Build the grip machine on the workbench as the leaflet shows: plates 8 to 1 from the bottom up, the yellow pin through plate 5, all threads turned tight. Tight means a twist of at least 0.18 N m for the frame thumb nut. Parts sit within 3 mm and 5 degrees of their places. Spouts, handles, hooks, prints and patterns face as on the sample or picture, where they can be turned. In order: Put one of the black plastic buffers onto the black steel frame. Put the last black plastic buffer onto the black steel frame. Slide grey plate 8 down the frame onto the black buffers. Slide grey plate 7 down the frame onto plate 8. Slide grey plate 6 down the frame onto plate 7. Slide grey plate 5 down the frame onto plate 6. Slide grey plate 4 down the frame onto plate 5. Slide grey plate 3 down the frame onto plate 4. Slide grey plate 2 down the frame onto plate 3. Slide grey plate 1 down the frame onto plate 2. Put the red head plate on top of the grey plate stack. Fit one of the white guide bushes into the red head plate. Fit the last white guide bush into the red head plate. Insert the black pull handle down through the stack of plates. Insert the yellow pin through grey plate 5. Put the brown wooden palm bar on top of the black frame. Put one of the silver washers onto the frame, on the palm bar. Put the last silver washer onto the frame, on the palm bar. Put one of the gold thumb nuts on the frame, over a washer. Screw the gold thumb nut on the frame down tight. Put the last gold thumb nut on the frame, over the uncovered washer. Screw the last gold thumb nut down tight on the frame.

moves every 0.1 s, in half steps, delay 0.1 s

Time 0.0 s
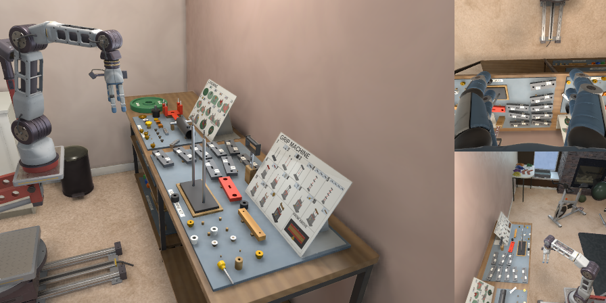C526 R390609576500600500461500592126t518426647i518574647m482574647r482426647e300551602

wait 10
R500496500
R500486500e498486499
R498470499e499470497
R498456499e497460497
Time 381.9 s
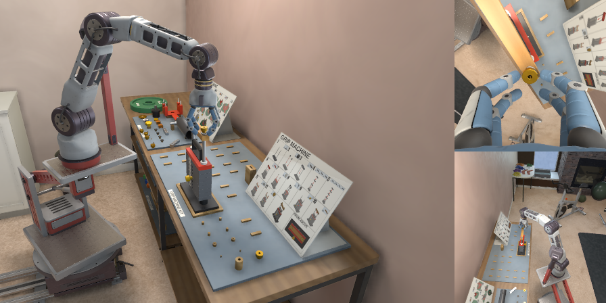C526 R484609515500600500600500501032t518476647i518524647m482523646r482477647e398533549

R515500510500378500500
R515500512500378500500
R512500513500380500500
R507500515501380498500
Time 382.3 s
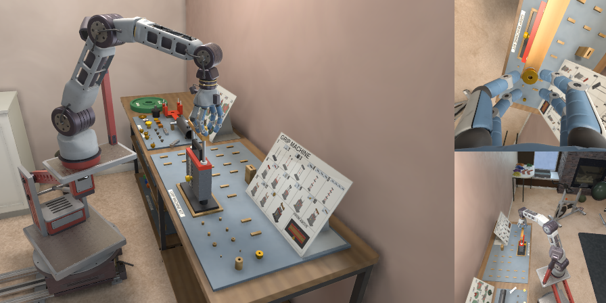C526 R487609516500600500571500570032t518476647i518524647m482523646r482477647e400534550

R504500519501378498500
R499500519500378500500
R497500518500378500500
R492500516500378500500
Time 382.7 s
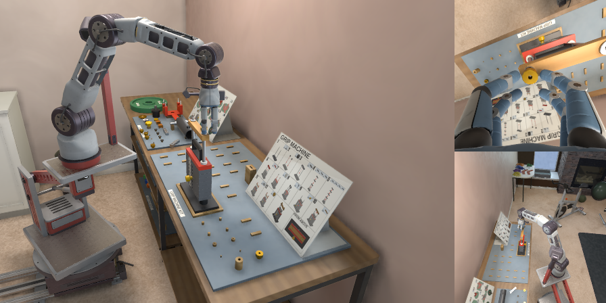C526 R488609520500600500481500598032t518476647i518524647m482523646r482477647e400534551

R489500513500386500500t500502500i500497500m500499500r500502500
R493500508500428500500t500505500i500494500m500495500r500505500
R497500503500472500500
Rt500505500i500494500m500495500r500505500
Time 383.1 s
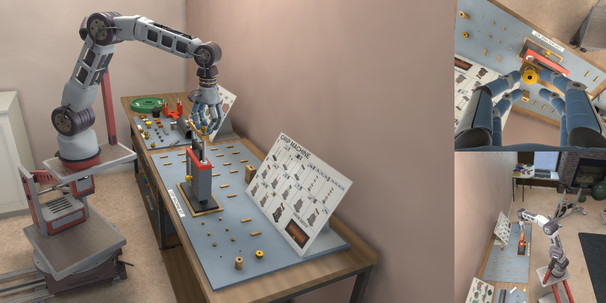C526 R487609523500600500419500559028t518478647i518522647m482522646r482478647e398533552

Rt501500500i500499499m500495500r500505500
Rm500495500
Rt500506498i500491497m500494498r500506498
Rt500512496i500483494m500488495r500512494
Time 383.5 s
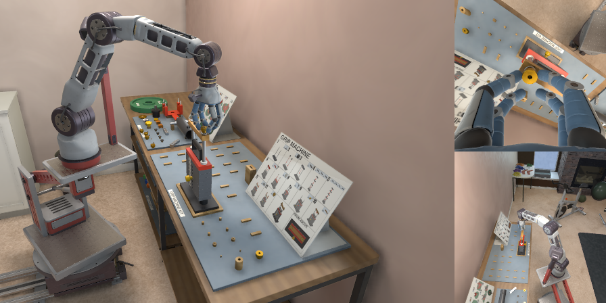C526 R487609523500600500418500557024t519480647i518520647m482516646r482484647e398533553

R501500498500508500500t500516494i500477491m500484492r500517491
R507500494500548500500m500487494r500514493
R511500489500594500500t500515494r500509496
R510500485500618500500t500511496i500484494m500498499r500502500
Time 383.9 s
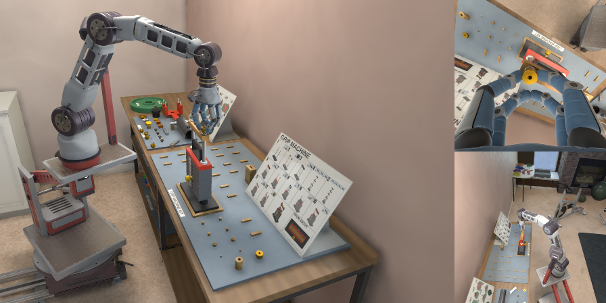C526 R487609523500600500427500568020t518482646i518518646m482506642r482494642e399533552

R506500483500622500500t500512496i500482494m500496499r500504499
R503500482500620500500t500513495i500480493m500494498r500506498
R498500482500620500500t500515494i500478491m500492496r500509496
R494500483500622500500
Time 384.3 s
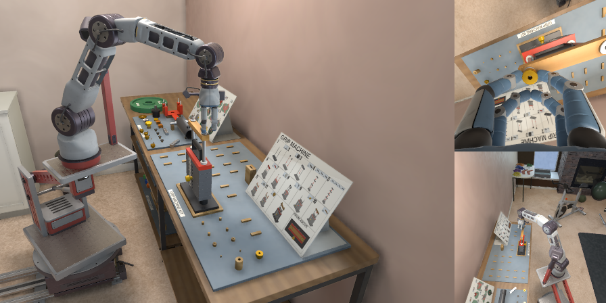C526 R488609519500600500503500600021t518482646i518518647m482507643r482494642e400534551

R491500484500622500500
R489500485500622500500i501478491
R485500488499622502500
R483500494499622502500
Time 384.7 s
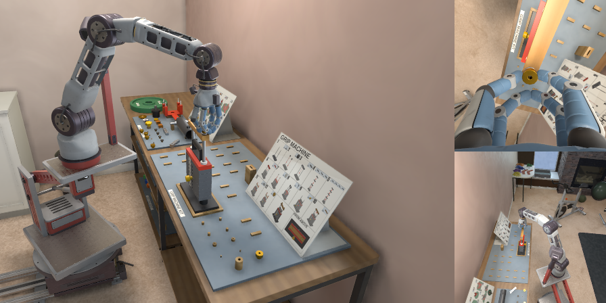C526 R487609516500600500579500562020t518482646i518518647m482506642r482495642e399534549

R482500497500622500500
R481500499500622500500
R481500504500622500500
R484500509500622500500
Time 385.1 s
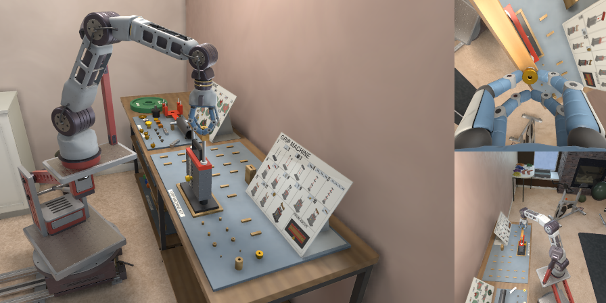C526 R484609515500600500599500489020t518482646i518518647m482506642r482495642e397532550

R487500512500620500500
R488500515502620501500
R492500516500622500500
R495500518499622502500
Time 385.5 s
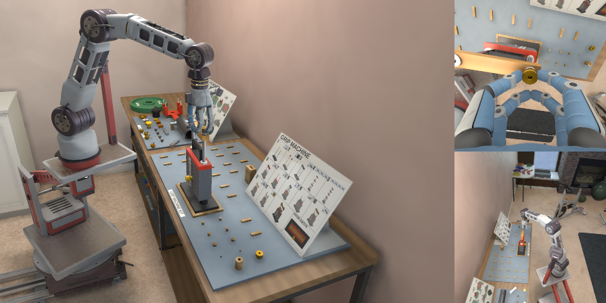C526 R480609517500600500546500411020t518482646i518518647m482506642r482495642e394530551

R499500519499622502500
R504500519500622500500
R507500515500622500500i501478491
R511500515500622500500i501478491
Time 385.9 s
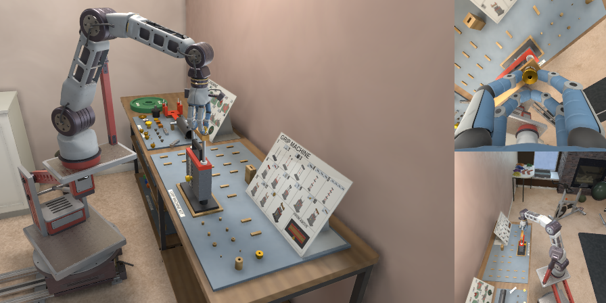C526 R480609521500600500461500408020t518482646i518518647m482506642r482495642e393530553

R515500512500622500500i501478491
R516500508500622500500i501478491
R516500504500614500500i502478491
R510500502500574500500i502478491
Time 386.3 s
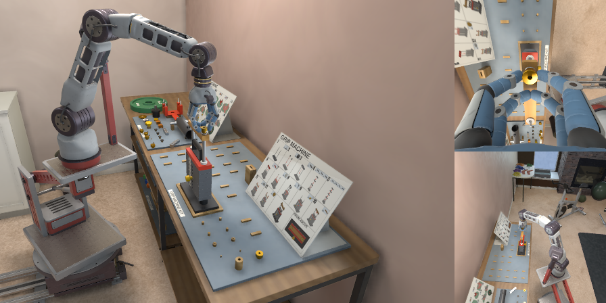C526 R482609523500600500408500460020t518482646i518518647m482506642r482495642e395531553

R504500501t500513495i502481493m500495498r500505498
Rt500509497i502487496m500501501r500499501
Rt500507498i502490497m500502502r500497502
Rt500506499i501492498m500501501r500498501
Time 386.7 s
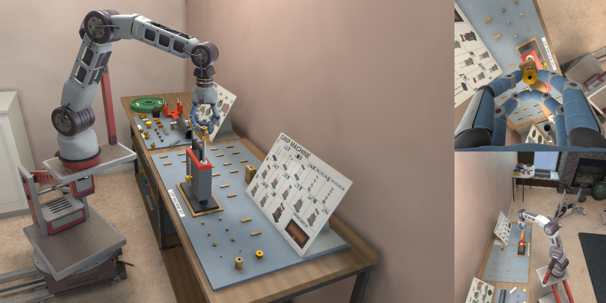C526 R484609524500600500400500503021t518482647i518518647m482507643r482494643e396531553

Rt500502499i500497499m500499499r500501499
Rt500500499i500500499
Rt500500499i500500499m500500499r500501499
Rt500500499i500501500r500500499
Rt500499500m500501500r500499500
Rt500497500i500503500m500503500r500497500
Rt500495500i500505500m500509501r500490502
Rt500496500i500504500m500511503r500487503
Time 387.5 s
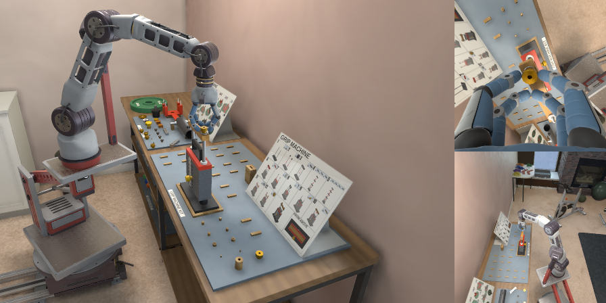C526 R484609524500600500400500503027t518478647i518521647m482510643r482492643e396531553

Rt500499500i500502500m500511503r500488503
R500500500500494500500t500501500m500508502r500492502
R494500500500452500500r500495501
R486500497500406500500r500497501
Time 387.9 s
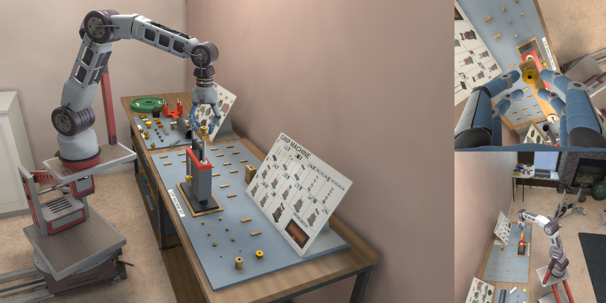C526 R484609524500600500400500498032t518476647i518524647m482521646r482479646e396531553

R481498493501384498500
R485498490501380498500
R488500487500378500500
R491502484500378500500
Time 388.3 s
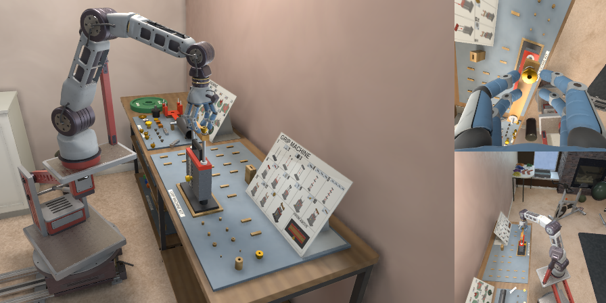C526 R481609522500600500434500425032t518476647i518524647m482523646r482477647e393530553

R494500483500378500500
R496500481500378500500
R503500482500378500500
R505500482500378500500
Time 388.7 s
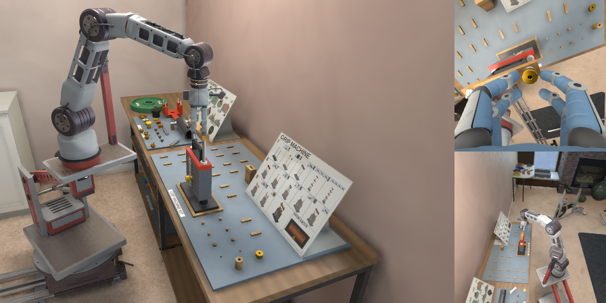C526 R480609519500600500516500401032t518476647i518524647m482523646r482477647e393530552

R509500486500378500500
R513500488500378500500
R517500489500378500500
R515500493500380500500
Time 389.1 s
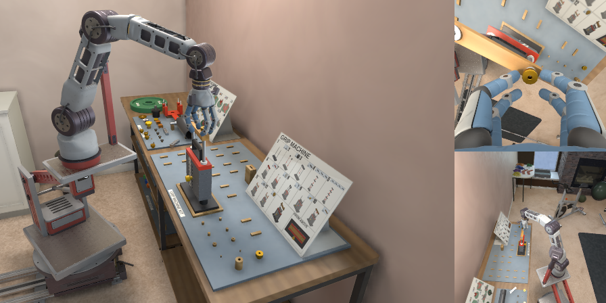C526 R481609516500600500580500440032t518476647i518524647m482523646r482477647e395531550

R518500498500380500500
R518500503501378498500
R518502505501378498500
R516500508500378500500
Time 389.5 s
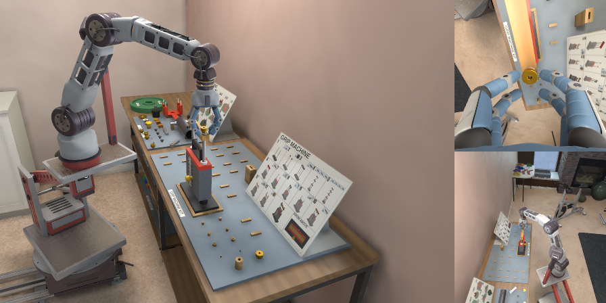C526 R485609515500600500597500523032t518476647i518524647m482523646r482477647e398533549

R515500512500378500500
R511500515500378500500
R507500515500378500500
R504500519500378500500
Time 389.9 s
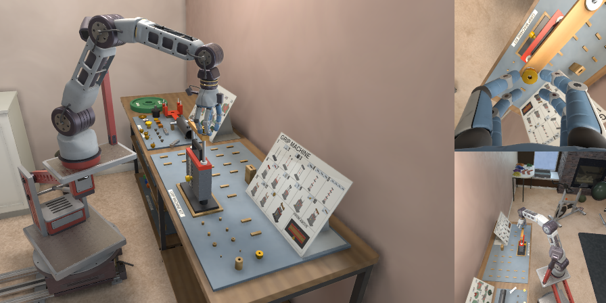C526 R488609518500600500534500594032t518476647i518524647m482523646r482477647e401535550

R499500519500380500500
R495500518501380498500
R492500516501378498500
R489498513500386500500t500502500i500497500m500499501r500502500
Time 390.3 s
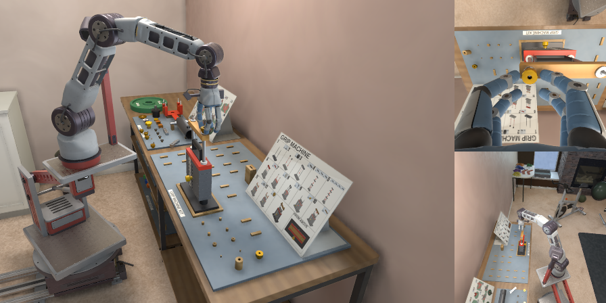C526 R488609522500600500450500587032t518476647i518524647m482523646r482477647e400534551

R493500508500426500500t500505500i500494500m500496501r500505500
hold
R500500500500496500500t500505500i500494500m500494500r500505500
Rt500502500i500499499m500494499r500505500
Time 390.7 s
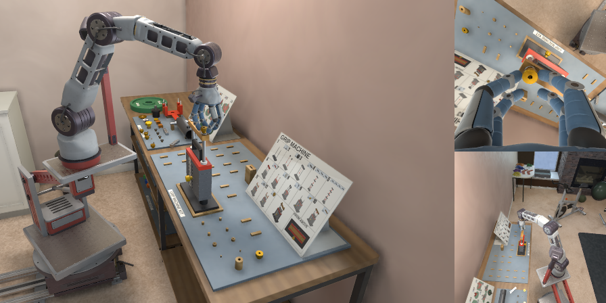C526 R487609523500600500418500557024t518480647i518520647m482520647r482481647e398533552

Rt500499500m500494500r500505500
Rm500494500r500505500
Rm500495500r500505500
Rt500501500m500494500r500505500
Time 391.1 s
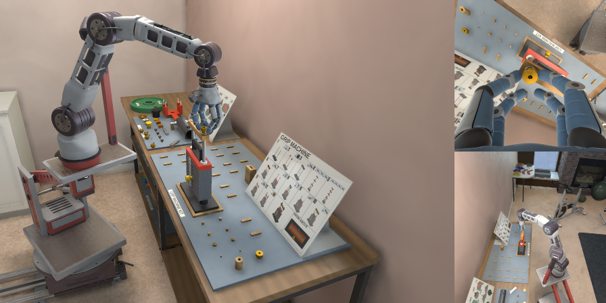C526 R487609523500600500418500557025t518479647i518520647m482513647r482486647e398533552

Rt500501500m500494500r500505500
Rm500495500r500505500
Rm500495500r500505500
Rt500505498i500494498m500493497r500506497
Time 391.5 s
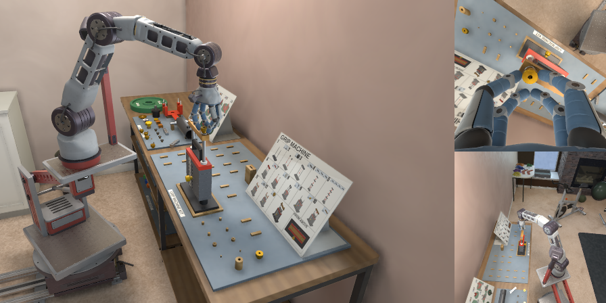C526 R487609523500600500418500558025t518480647i518520647m482507647r482492647e398533552

Rt500516494i500479492m500480489r500519489
Rt500525488i500466483m500469478r500531479
Rt500526487i500463479m500466475r500534476
R500498500500508500500t500526487
R504498495500548500500t500523489i500467483m500470480r500530481
R510498491500592500500t500525487i500464480m500467476r500533477
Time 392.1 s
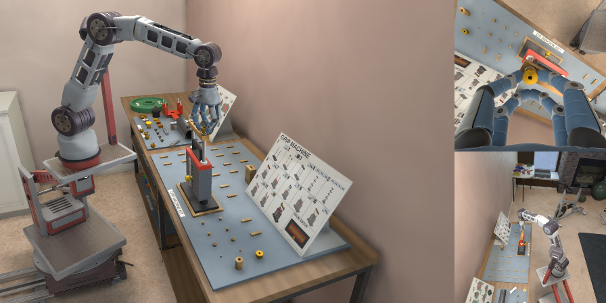C526 R487609523500600500418500558019t519483646i518518646m482504645r482495645e398533552

R509498486500616500500
R506498483500622500500t500520491i500471486m500474483r500526484
R503498482499622502500m500473483r500527484
R500498483499622502500t500523490i500467483m500470480r500530481
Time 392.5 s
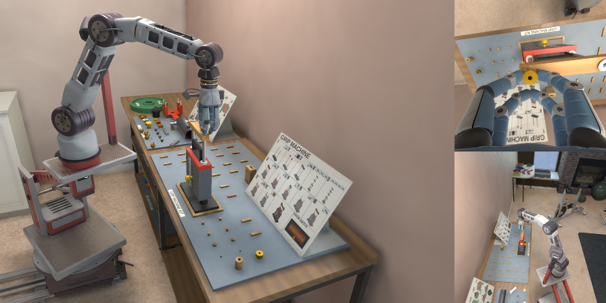C526 R488609520500600500481500598019t519483646i518518646m482504645r482494645e400534551

R496498483500622500500t500525487i500464480m500467476r500533477
R491498484500622500500t500526487
R488498487500620500500t500523489i500467483m500470480r500530481
R485498488500620500500t500524488i500466481m500468478r500532479
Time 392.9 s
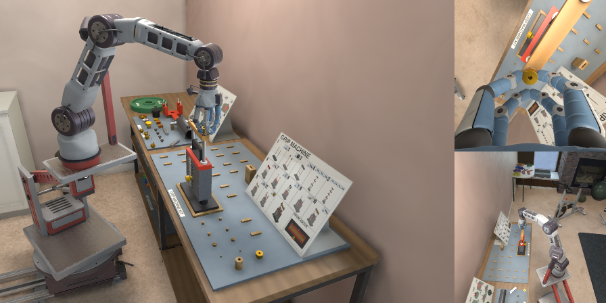C526 R487609517500600500563500577019t519483646i518518646m482504645r482495645e400534550

R484498492500622500500t500526487i500464480m500467476r500533477
R482498495499622502500
R483498500499622502500
R481498504500622500500
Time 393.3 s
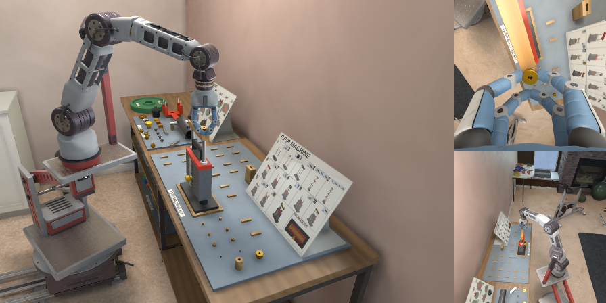C526 R485609515500600500599500512019t519483646i518518646m482504645r482495645e398533550

R482498508500622500500
R486498510500616500500
R489498511500592500500t499523489i500467483m500470480r500530481
R495498509500568500500t500522490i501469484m500471481r500529482
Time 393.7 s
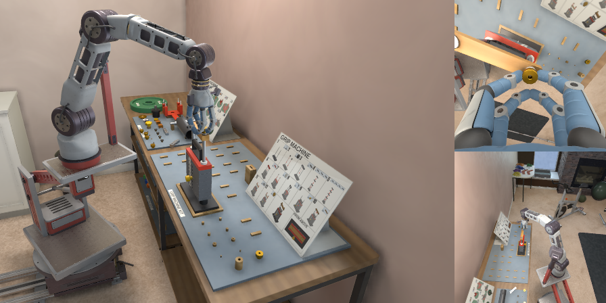C526 R481609517500600500566500425019t519483646i518518646m482504645r482495645e395531551

R497498507500554500500t500525488i501466481m500468478r500532479
R497500507500550500500t501526487i500464480m500467476r500533477
R497500507500550500500
R499498508502550501500
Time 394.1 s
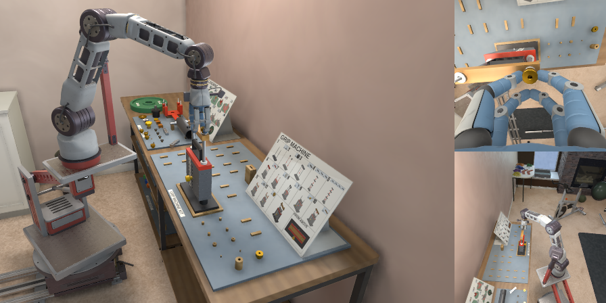C526 R480609518500600500528500404019t518483646i518517646m482504645r482495645e393530552

R499498508500550500500
R500500506500550500500
R500498506500550500500
R502498507500548500500
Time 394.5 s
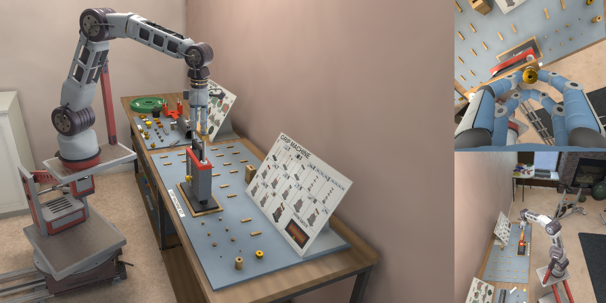C526 R480609520499600500493500400019t518483646i518518646m482504645r482495645e393530552

R500500504500530500500
R499500502501512498500
R500500500
R500498500500502500500
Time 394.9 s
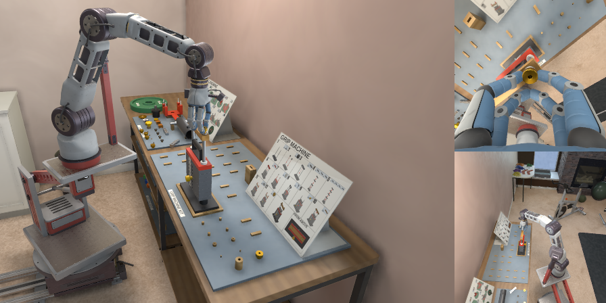C526 R480609521500600500471500404019t517483646i518518646m482504645r482495645e393530553

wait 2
Rt501519492i500472487m500474484r500526485
Rt500507498i500490497m500490496r500510496
Rt500499500i500500501m500500501r500500501
R500500500i500501500m500501500r500499500
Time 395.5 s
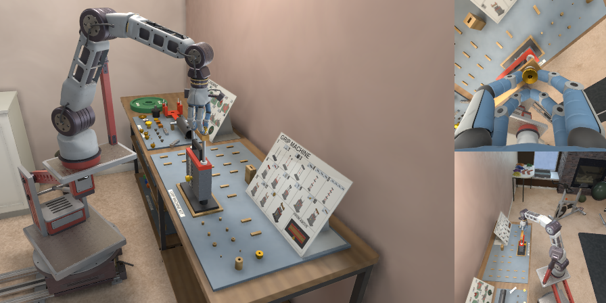C526 R480609521500600500471500404020t517482646i518518646m482505646r482494646e393530553

Rt500500499
Rt500500499i500500499m500500498
Rt500498499i500502499m500502499r500498499
Rt501493500i500507500m500508500r500492500
Rt501490501i500510500m500514501r500486501
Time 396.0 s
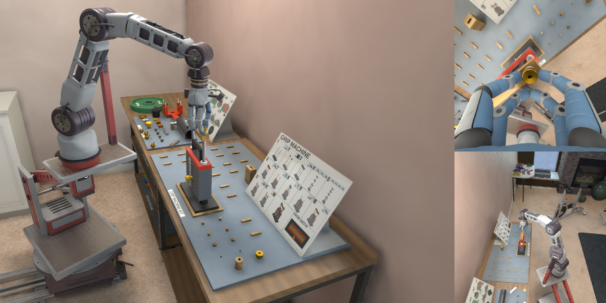C526 R480609521500600500471500404026t517479646i518521646m482507645r482492645e393530553

Rt501494501i500506501m500515501r500486501
Rt501499501i500502501m500512501r500490501
Ri500498500
Rt500503500i500497500r500497500
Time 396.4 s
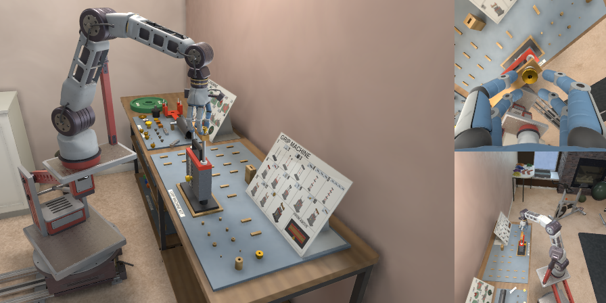C526 R480609521500600500471500404039t518473647i518528647m482522647r482478647e393530553

Ri500497500
hold
Rt500501500
hold
R500496500
R500480500
R503462497500498500500t500498500i500502500m500502500r500498500
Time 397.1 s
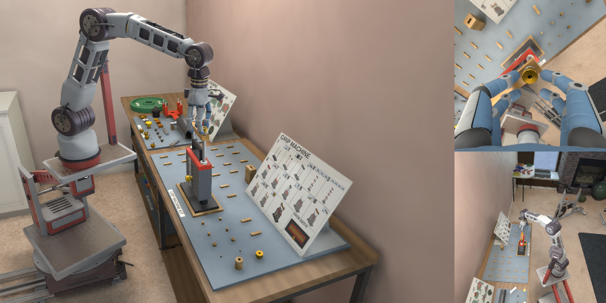C526 R480609521500600500471500404033t518475647i518525647m482524647r482475647e393530553

R514452480497482497500
R528454461495466496500
R540468447494452493500
R546484441494444493500
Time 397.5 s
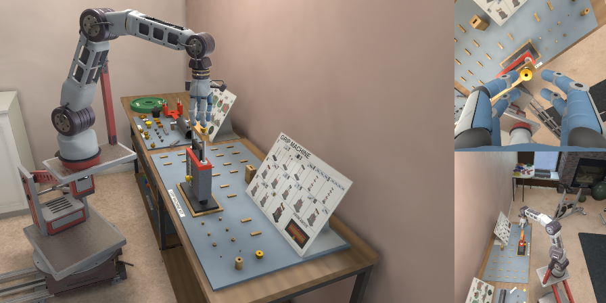C526 R483600517501600498482499402037t518474647i518526647m482526647r482474647e394531551

R544502440492442493500
R541518443490442494500
R540532447488442493500
R538542450487440495500
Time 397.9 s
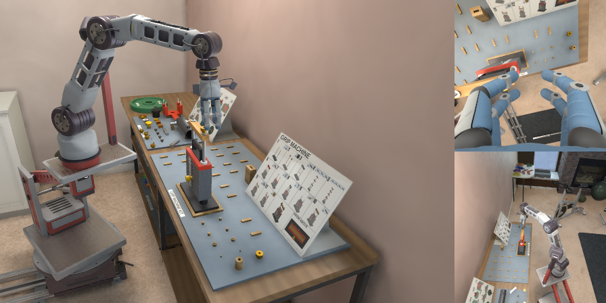C526 R492600505507600495523493403037t518474647i518526647m482526647r482474647e401536546

R535550453487442495500
R532556455487442495500
R532562456486442497500
R532566456484442496500
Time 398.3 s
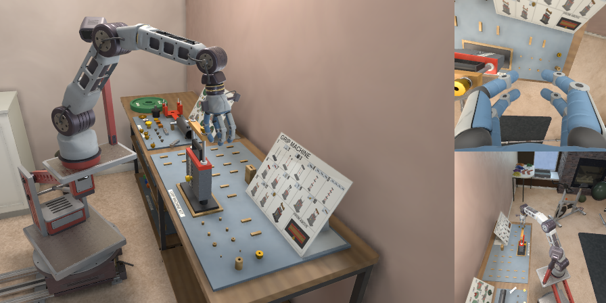C526 R500610494514599491561484422037t518474647i518526647m482526647r482474647e406541541

R532566456484442498500
R531566458484442498500
R533566459481442499500
R531566458481444499500
